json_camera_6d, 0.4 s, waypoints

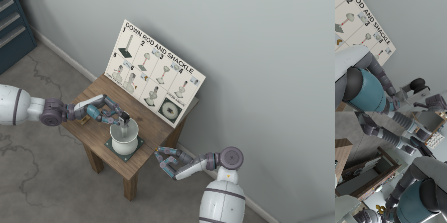R -26 150 1195, -83 -53 18, -55 83 -7, 0, tips 22 48 153, 25 67 155, 9 56 78. L -182 29 1232, 83 54 -17, -56 73 -40, 0, tips 24 -46 153, 24 -71 154, 9 -56 79. Base. Camera 1368, 11 -42 -90
{"right": {"position": [-0.026, 0.150, 1.195], "rotation": [0.108, 0.157, 0.982, -0.551, 0.831, -0.072], "gripper": 0.000, "thumb": [0.022, 0.048, 0.153], "index": [0.025, 0.067, 0.155], "middle": [0.009, 0.056, 0.078]}, "left": {"position": [-0.182, 0.029, 1.232], "rotation": [0.094, -0.426, -0.900, -0.557, 0.727, -0.402], "gripper": 0.000, "thumb": [0.024, -0.046, 0.153], "index": [0.024, -0.071, 0.154], "middle": [0.009, -0.056, 0.079]}, "base": [0.000, 0.000, 0.000]}

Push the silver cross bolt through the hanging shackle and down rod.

{"right": {"position": [-0.042, 0.139, 1.195], "rotation": [0.207, 0.106, 0.972, -0.553, 0.833, 0.027], "gripper": 0.000, "thumb": [0.023, 0.054, 0.151], "index": [0.026, 0.060, 0.153], "middle": [0.009, 0.056, 0.078]}, "left": {"position": [-0.182, 0.029, 1.232], "rotation": [0.093, -0.427, -0.900, -0.557, 0.727, -0.402], "gripper": 0.000, "thumb": [0.026, -0.062, 0.148], "index": [0.027, -0.056, 0.149], "middle": [0.009, -0.055, 0.080]}, "base": [0.000, 0.000, 0.000]}
